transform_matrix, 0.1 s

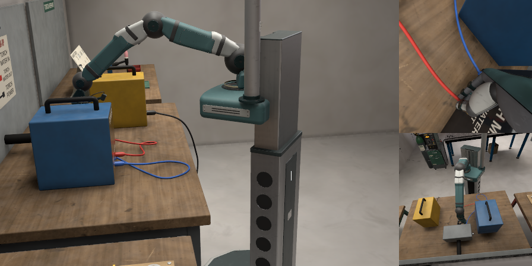R 646 265 910, 47 -43 -77, -29 75 -60, 5, tips 16 34 124, 22 51 126, 4 58 124. Base. Camera -631 1585 1507, 46 -83 -32, -88 -47 -3
matrix: -0.835 -0.287 0.470 0.646 -0.501 0.749 -0.432 0.265 -0.228 -0.597 -0.769 0.910; gripper: 0.005; thumb: 0.016 0.034 0.124; index: 0.022 0.051 0.126; middle: 0.004 0.058 0.124
base: 0.000 0.000 0.000

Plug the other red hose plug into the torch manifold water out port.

matrix: -0.835 -0.286 0.470 0.646 -0.501 0.750 -0.433 0.265 -0.228 -0.597 -0.769 0.910; gripper: 0.000; thumb: 0.019 0.068 0.109; index: 0.019 0.028 0.114; middle: 0.005 0.049 0.120
